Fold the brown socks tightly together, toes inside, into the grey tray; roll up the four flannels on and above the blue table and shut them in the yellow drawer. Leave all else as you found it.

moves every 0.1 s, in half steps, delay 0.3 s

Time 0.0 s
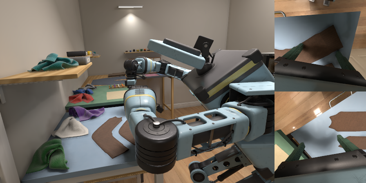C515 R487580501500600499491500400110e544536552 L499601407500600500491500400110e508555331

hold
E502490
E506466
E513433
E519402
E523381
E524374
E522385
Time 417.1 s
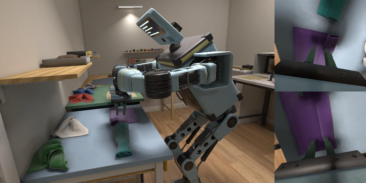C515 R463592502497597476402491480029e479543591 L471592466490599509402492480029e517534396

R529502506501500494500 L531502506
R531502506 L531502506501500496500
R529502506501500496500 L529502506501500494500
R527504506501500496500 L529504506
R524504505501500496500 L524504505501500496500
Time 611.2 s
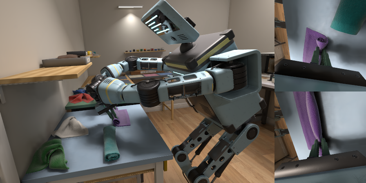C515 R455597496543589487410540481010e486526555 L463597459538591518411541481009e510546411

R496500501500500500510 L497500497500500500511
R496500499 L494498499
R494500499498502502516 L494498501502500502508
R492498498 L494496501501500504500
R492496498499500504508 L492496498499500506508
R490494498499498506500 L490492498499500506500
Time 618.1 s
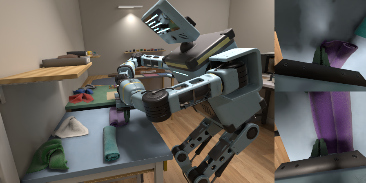C515 R472601498504597478402499480004e497521578 L479601462498599511402500480004e514551387

R496492501 L498492500
R496476501 L498476498
R496458501 L498456498
R498444502500500498500 L498442498
R500440502 L500438500
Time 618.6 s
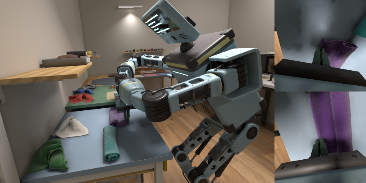C515 R471600498504597478402500480004e497520578 L479600462498599511402500480004e514551387

R500440502 L502438500498500500500
R503440503500500500500e511470504 L504440501
R506438501 L506438501
R510440502 L510440500
R512440502 L512440501e498464498
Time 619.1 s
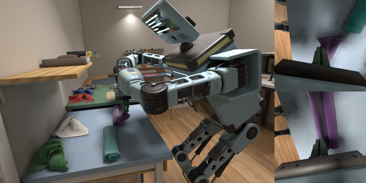C515 R471583499505597478402500480004e500513580 L479583462498599510402500480004e512542388

R516440503 L516442503e498462502
R518442504 L518442504e497460503
R520444504 L520444504e501450496
R522444505e510498510 L523444505e503446497
R525444505e508506512 L527444506e502456500
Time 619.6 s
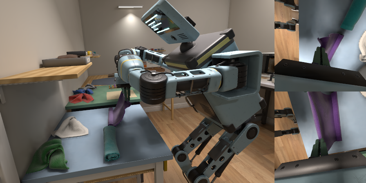C515 R474568499505597478402500480004e503508582 L482568463498599510402500480004e512535388

R529450508e508506512 L529448506e506454499
R535452507e508504512 L535450507e509446498
R541456509e508508512 L541454509e507456497
R547466510 L547466510e504476501
R551476511e517500518 L553478511500500500500e502480500
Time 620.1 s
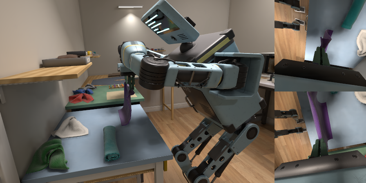C515 R481553501505597478402500480004e506507585 L489553464498599510402500480004e512522388

R557486512e513512517 L557486510e502486500
R561496513e512518519 L559494510e502492502
R559498512 L559498512
R559500512 L561500513
R561500511 L561500513
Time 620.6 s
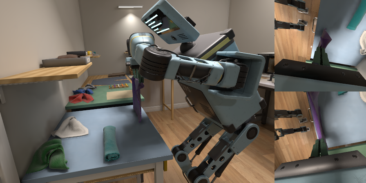C515 R495546504505597478402500480004e509509589 L503546467498599510402500480004e513514388

R559506510501500496500e509512514 L559506512500500498500
R555516512501500494500 L557516512501500494500
R547528510501500494500 L549528510501500494500
R520536504501500496500 L518538504501500496500
R488538498 L486540497
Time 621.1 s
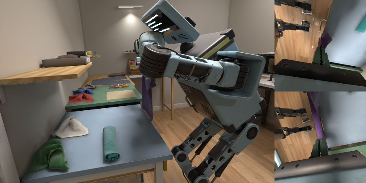C515 R512547507506597478402502480004e513511594 L520547470498599510402500480004e513512390

R459528491500500500500 L457526491500500500500
R443512490499500504500 L441510488499500506500
R437502489498500508500 L438502485498500508500
R437500487498500508500 L437500487498500508500
R437500487498500508500e485494483 L437500487498500508500
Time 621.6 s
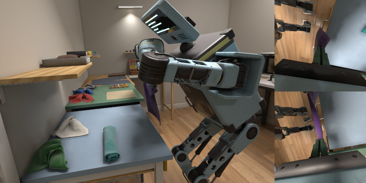C515 R510555507508597478402503480004e513515595 L518555470501599511402503480004e512517390

R437500489501500506500 L437500487498500508500e504494493
R437498489500500508500 L437498487498500508500
R439498487498500508500 L439496487498500508500
R439498489499500506500 L437498487498498508500
R439498489499500506500 L439500487499498506500
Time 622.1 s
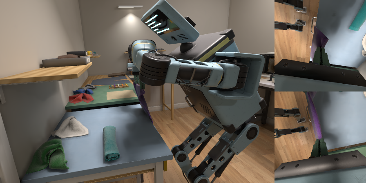C515 R493555503502597477402497480004e509515591 L501555467494599509402496480004e513518387

R437498489498500508500 L437498487499500506500
R439498487498500508500 L439498487498500508500
R439498489498500508500e486494481 L439498487498500508500
R439498489499500506500 L437498487498500508500
R437498489498502508500 L438498485498500508500e501490504
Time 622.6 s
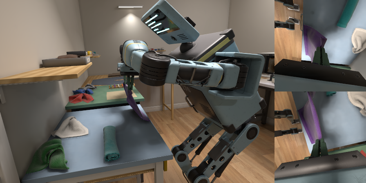C515 R476555500496597476403491480004e504516586 L484555463489599508403491480004e513518387

R437500487500502508500 L438498485498500510500
R437498487500500508500 L437496487498500510500
R441498490498500508500 L441498488498500508500
R451498492498500508500 L451498490498500508500
R464498494499500506500 L465498493
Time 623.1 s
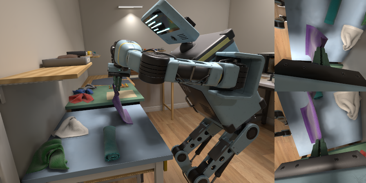C515 R459554496490596475403484480004e499515580 L467554460482598507403483480004e513517389

R482498496 L482498496
L496500499
L500500500
hold
hold
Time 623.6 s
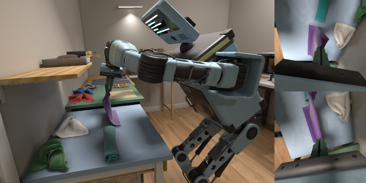C515 R450554494486595474404480480004e496516575 L458554458478597506404480480003e512517392

hold
hold
hold
hold
hold
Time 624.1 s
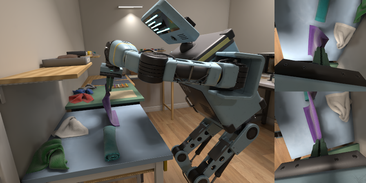C515 R450554494485595474404480480004e496516575 L458554458478597506404480480003e512517392

hold
hold
hold
R503506503 L506504499
R511510504 L512508501
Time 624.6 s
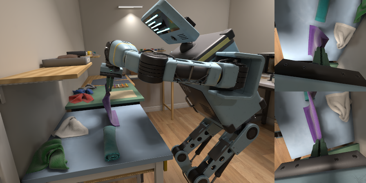C515 R450554494485595474404480480004e496516575 L458554458478597506404480480003e512517392

R518516504 L518510504
R523522505 L523514505498498500500
R527524506e509502514 L528516504
R527520506502500498500 L528516504500500498500
R527518506 L530514504500500498500
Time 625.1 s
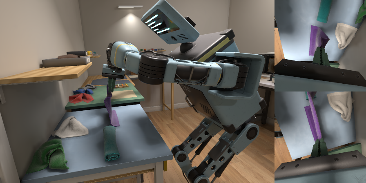C515 R453557495485595474404480480004e497518578 L461556458478597506404480480003e512519390

R527520506500500498500 L529516506500500498500
R527518508500500498500 L529516506498500498500e501502494
R527514508501500496500 L529516506499500496500e501502494
R529512506 L532514505e502506492
R529514506500500498500 L532516505501500496500e502506492
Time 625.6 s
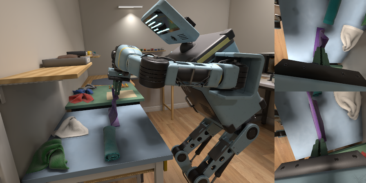C515 R460562497487596474404481480004e499518581 L469560460479598506404481480003e512521388

R527514506500500498500 L529516506e501506494
R527520506503500495500 L529522506501500496500
R525520505503500495500 L527520506501500496500
R525520505501500494500 L527522506501500494500
R525522507501500494500 L527524506501500494500
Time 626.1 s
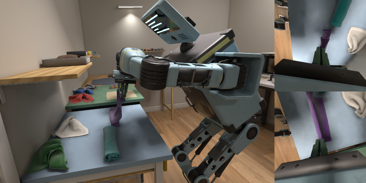C515 R468566498489596475403484480004e501520584 L477565462482598506403484480003e513522386

R523524507501500496500 L525524505501500494500
R522524505501500496500 L523524505
R522524505501500496500 L524524503501500496500
R522526505 L524526503
R520526504500500498500 L523528505499500496500
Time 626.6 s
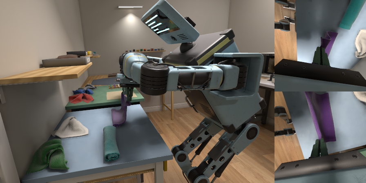C515 R475572500494597476403489480004e503522586 L484571463487599508403489480004e512526385

R520526504501500496500 L522528505
R519526506 L520526504500500498500
R518526504500500498500e503502503 L520528502500500498500
R518526504 L520528502
R516524503502500498500 L520528504500500498500e500510498
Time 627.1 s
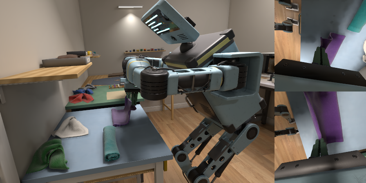C515 R481580501497597476402492480004e504526589 L491579465490599508402491480004e512532385

R516526503 L518528504501500496500
R514526503500500498500 L518530504
R515526505 L518532504
R515528505 L518530504
R516530503 L518528504
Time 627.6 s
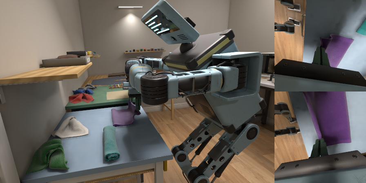C515 R485586502498597477402493480004e505527589 L496586465492599508402494480003e513535385

R516528503 L518530502
R516528503500500502504 L516530501500500502510
R512522502 L512522502500500502505
R508514502500500500508 L508514502500500502506
R506508501 L504506501
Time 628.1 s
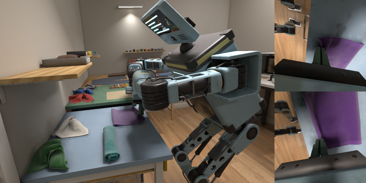C515 R489594503498597477402493480004e506531591 L500594466492599508402493480003e513540385

R504502501500500500508 L502502500500500500511
R500492500 L500494500500500498500
R496486499500500498504 L498486500501500496503
R494484499 L494482499
R496484499500500498500 L494484499
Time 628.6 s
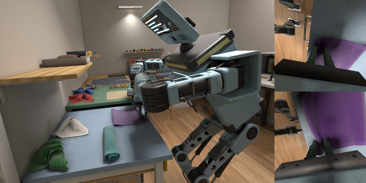C515 R491596503498597477402493480022e507533592 L502597467491599508402493480023e513542385

R498490500 L498490500
L500496500
hold
hold
R492488498500500498500 L492490498500500498500
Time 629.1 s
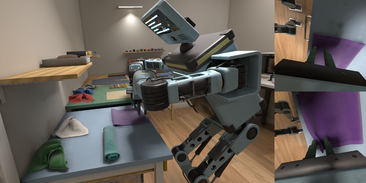C515 R490593503499597477402494480026e506531591 L501593466492599508402494480026e513540385

R482476498501498496504 L485478495501500494504
R471470500501496494500e492480490 L474468488502504492500
R465470499502492492500 L466468487504508493500
R465476501502482498500 L466476487503520497500
R469488502501470504500 L472490488500530502500
R472494504501466506500 L474494488499534506500
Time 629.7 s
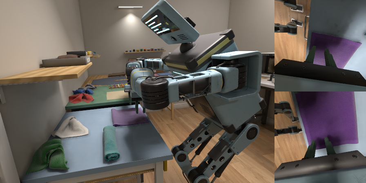C515 R487589503502597477402497479030e505529590 L498589465496599509402498481030e513538384

R474496505501466506500 L476496489501534504500
R477496503500466508500 L478496489501534504500
R479498504500466508500 L480498490499534506500e501490494
R478498506501466506500 L482498490499536506500
R481498504501466506500 L482498490499536504500
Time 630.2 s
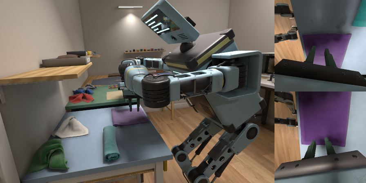C515 R478585503505598479411495454030e503528587 L490585462498599511400497507030e514537382

R481498504500466508500 L482498490501534504500
R481498504500464508500e495494493 L482498490501534504500
R481498504501466506500 L481498492499534504500
R479498504501466506500 L481498492499534506500
R479500504501466506500 L482500490501534506500
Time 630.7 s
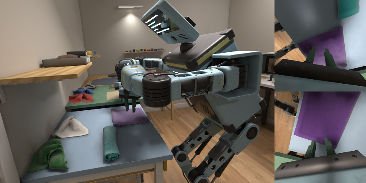C515 R472585505504598481434489426030e501528585 L484585459498599512409493542030e514536380

R479498504498466508500 L482500488501536504500
R479498504498466508500 L480500490499536504500
R476500505501466506500 L477500491499534504500
R473504502501466506500 L475502491499534506500
R473506500501466506500 L476506487499534506500
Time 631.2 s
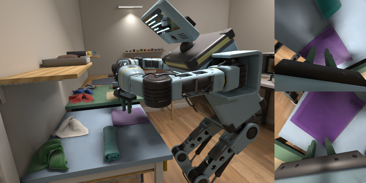C515 R466584506504598482462485409030e500528584 L479585456498599513429489569030e514536380

R471512500499464506500 L474512486499534504500
R469518500499466506500e490504488 L472518488499534504500
R469524500499466506500e489504485 L472524488499536506500e500506502
R470524498499466506500 L474526488499534506500e500504502
R474520497499472506500 L475520491501526504500e499504504
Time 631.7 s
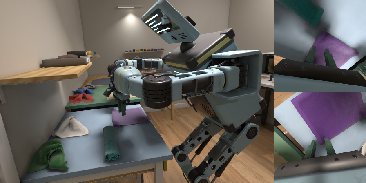C515 R460586506504598483491484402030e498529581 L473586453498599513452487587030e514536380

R482516498499482504500 L483518494500520502500
R492508500500490502500
L498502498500502502500
hold
L500500500
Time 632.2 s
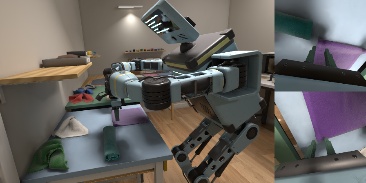C515 R452591505504598483519482403030e496531578 L466592451498599514478486597030e514538381

R498500500
R498504500 L498506500
R498512500502500500500 L495512497
R498520500504502501500 L493520496
R500524500 L491524496500502500500
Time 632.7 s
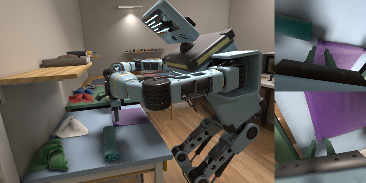C515 R452592506504598483520483404030e496531578 L466592451497599514479486597030e514538381

R500528500 L495528497
R500528502 L498528500
R500522500502500502500 L500524500
R500516500 L500516500
R500510500500500500500 L500508500
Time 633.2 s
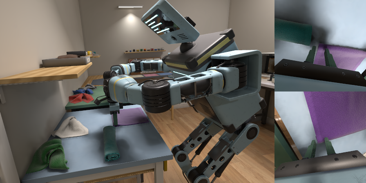C515 R452598506503599485519484403030e495534577 L464598450498599513480486597030e514542382

hold
hold
hold
hold
R500502500 L500502500
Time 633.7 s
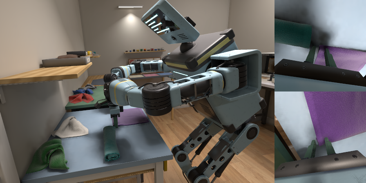C515 R452601506503599485519485403030e495535576 L464601450497599514480486597030e514543382

hold
R500504498 L500504500
R500504498
R500504500
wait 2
R500504500500500500496 L500504502500500500496
R500504498
R500502498500500500495 L500502502500500500495
R501502496500500500492 L499502504
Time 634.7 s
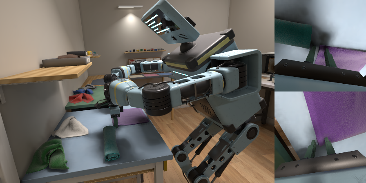C515 R452602505503599485519485403030e495536576 L464602450497599514480486597030e514544382

R500504498502500500492 L498504502500500500493
R500504498 L498504502
R500502498500500500497 L500504500498500500496
L500504502
R500504500500500498496 L500504502498500500495
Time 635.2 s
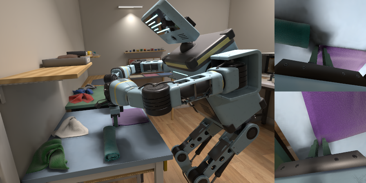C515 R452602504502599485520484403015e495536576 L464601451497599514481485597016e514544383

R500504498 L498504502
R498504498502500500497 L497504503500500498497
R499504496
L499506504
R500504498 L499504504
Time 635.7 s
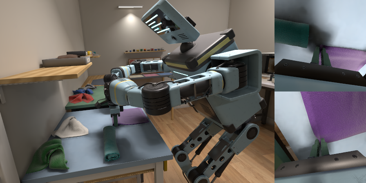C515 R452601504503599484520484403006e494536575 L464601451497599514481486597007e514544384

R500502498
R500504498500500500490 L500504502500500500490
hold
R498504500
hold
